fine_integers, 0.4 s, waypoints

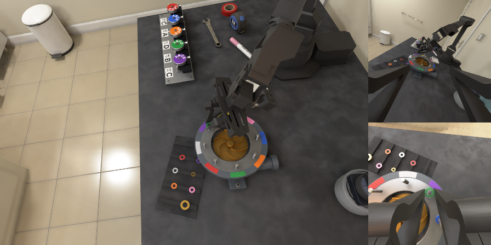R 345 -177 892, 46 1 -89, 20 -98 9, 15. L 274 158 1019, 4 -98 -21, -93 -12 34, 66. Camera 357 120 1438, 10 -49 -87, -99 2 -12
34514,-17708,89201,29962,3289,7292,1480,27420,15836,101872,15643,-10373,8912,6600

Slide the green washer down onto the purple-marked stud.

34513,-17818,88716,29873,3294,7185,1000,27450,15819,101859,15662,-10382,8918,6600
